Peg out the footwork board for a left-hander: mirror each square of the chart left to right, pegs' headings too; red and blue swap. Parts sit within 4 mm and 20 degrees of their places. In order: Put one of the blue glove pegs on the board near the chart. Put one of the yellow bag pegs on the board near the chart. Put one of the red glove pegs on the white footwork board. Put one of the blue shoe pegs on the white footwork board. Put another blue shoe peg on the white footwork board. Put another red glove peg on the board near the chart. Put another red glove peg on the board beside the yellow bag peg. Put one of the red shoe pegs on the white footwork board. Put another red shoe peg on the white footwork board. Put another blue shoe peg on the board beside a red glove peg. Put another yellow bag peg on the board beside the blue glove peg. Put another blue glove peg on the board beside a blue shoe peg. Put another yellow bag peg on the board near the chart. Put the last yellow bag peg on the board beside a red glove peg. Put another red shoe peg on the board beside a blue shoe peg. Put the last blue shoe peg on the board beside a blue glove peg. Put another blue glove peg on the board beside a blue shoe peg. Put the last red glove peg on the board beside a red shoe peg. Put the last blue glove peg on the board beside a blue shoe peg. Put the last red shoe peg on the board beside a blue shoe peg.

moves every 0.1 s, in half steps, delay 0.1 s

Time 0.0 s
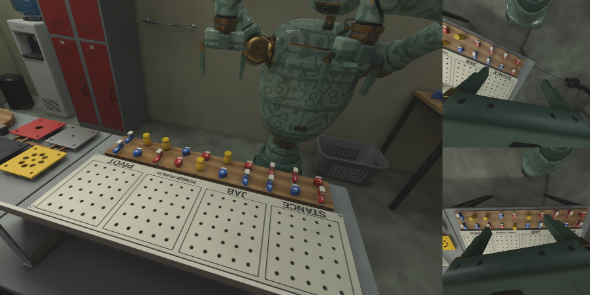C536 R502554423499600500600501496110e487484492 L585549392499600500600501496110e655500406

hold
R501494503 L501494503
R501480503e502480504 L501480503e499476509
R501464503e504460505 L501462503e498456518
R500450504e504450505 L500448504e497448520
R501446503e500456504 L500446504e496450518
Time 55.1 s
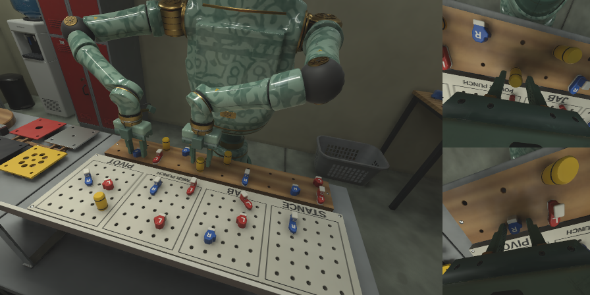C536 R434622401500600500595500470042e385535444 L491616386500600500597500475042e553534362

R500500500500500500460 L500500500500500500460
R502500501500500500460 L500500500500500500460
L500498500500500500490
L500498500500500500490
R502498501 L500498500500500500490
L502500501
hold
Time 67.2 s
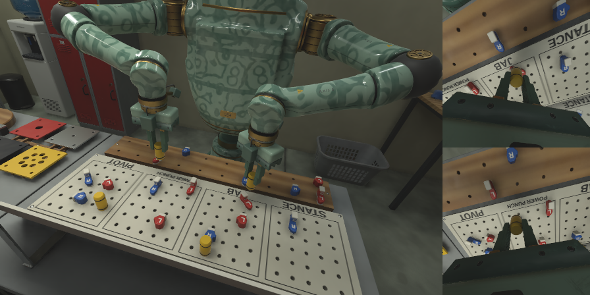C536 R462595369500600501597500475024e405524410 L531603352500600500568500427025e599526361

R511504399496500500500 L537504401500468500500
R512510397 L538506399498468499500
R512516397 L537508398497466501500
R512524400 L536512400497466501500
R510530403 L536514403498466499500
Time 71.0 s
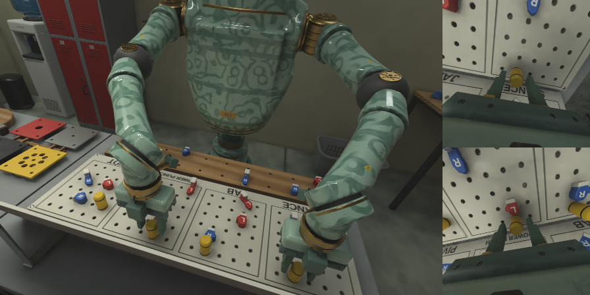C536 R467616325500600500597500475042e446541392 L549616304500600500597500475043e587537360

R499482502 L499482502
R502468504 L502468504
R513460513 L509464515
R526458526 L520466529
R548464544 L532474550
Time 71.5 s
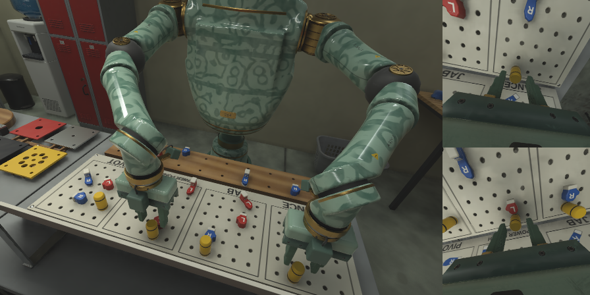C536 R469609327500600500597500475042e442538392 L550610306500600499597500475043e591534360

R566474561e473474502 L541482567
R575484569 L546488578
R576492570 L548492579
R576496570 L549498577
R576500570 L548502579504498500500
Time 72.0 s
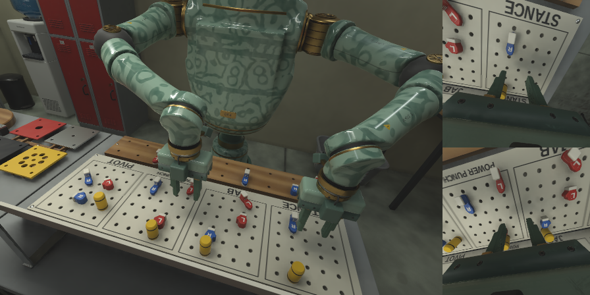C536 R489604345500600499597500475042e436532392 L562606326500600498597499475043e616528369

R576504570 L548504579
R576506570503500499500 L546504578e560490544
R577508569 L546506578e556490546
R576510568 L546508578
R575512569 L546512578
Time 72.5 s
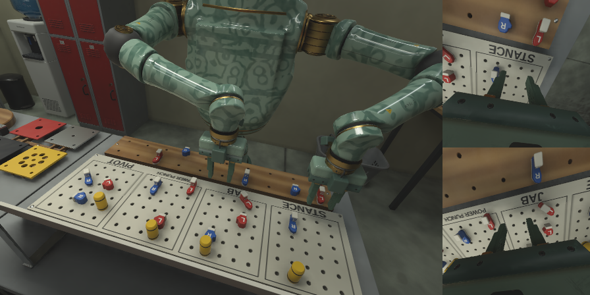C536 R509606363500600500597500475042e445532390 L575608347500600500597500476043e632526382

R573516568 L547514576
R569520563 L543516571
R562522557 L537518562
R547524543 L527522547
R532524529 L518522532
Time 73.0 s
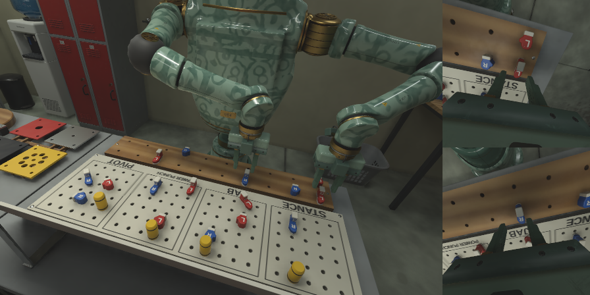C536 R526611378500600500597500475042e456534389 L585612363500600500597500476043e642527393

R515514514 L508514517
R504504505
hold
hold
R498510499 L501508498
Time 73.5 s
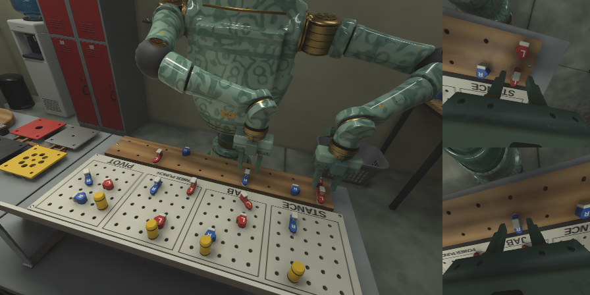C536 R529614380500600500597500475042e460537389 L586614366500600500597500475043e643527396

R497520501 L501518498
R497524501 L500522500
R498522499 L499520502
R500514500 L501512503
hold
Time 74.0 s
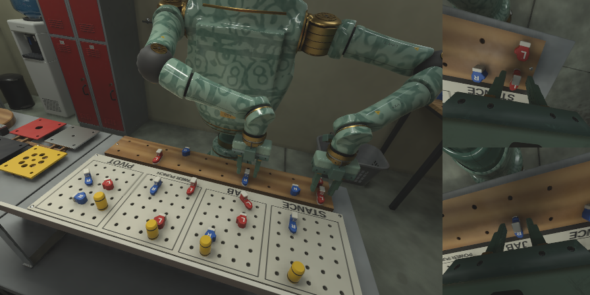C536 R528619380500600500597500475042e461540390 L587619366500600500597500475043e642529395

L500500500
hold
R499500502500500500460 L500498500500502500460
R500500500500500500460 L500498500500502500460
R500500500500500500466 L500500500499500502478
hold
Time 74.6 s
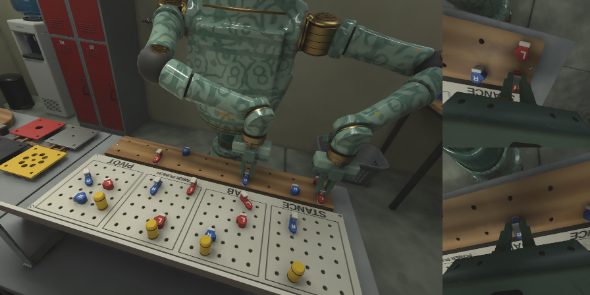C536 R528619380500600500597500475014e461540390 L587619366500600500597500475014e642529395

hold
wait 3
R500496500 L499496502
R499482502 L499482502
R498468499 L500468500500498500500
R488466488 L495468492500486500500
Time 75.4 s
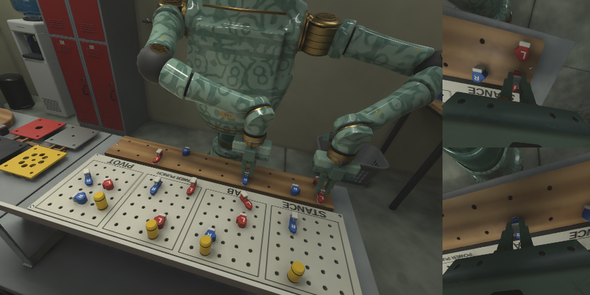C536 R528617380500600500597500475014e460538390 L587617366499600500597501475014e644528396

R475470473 L491476485501472498500
R457478452 L483484471501466498500
R443486439 L476488459500466500500
R439490435 L472492457500466500500
R441494436 L473494455500466500500e472498462
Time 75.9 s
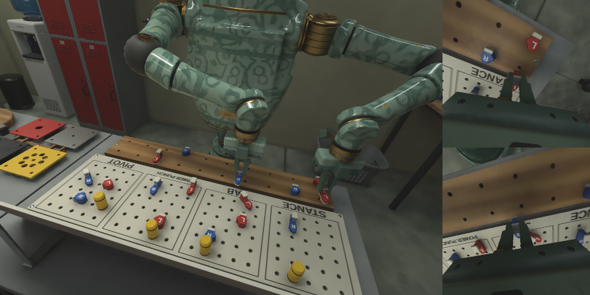C536 R518611369500600500597500475014e451534389 L583612359500600500600500502014e639528390

R440500433 L473498455498466499500e470496461
R441504436 L473504455498466499500
R442508438 L476508459499466502500
R449512445 L478510463499466502500
R464516459 L485512474500466500500
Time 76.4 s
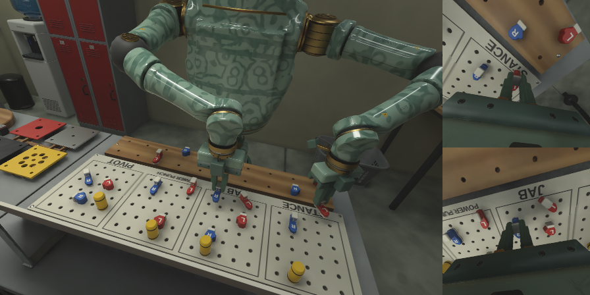C536 R503611353500600501597500475014e445536390 L576612348500600500595500531014e633528382

R476518474 L491514485500468500500
R487512487 L496510495497480501500
L500502500
L502498501500500500500
hold
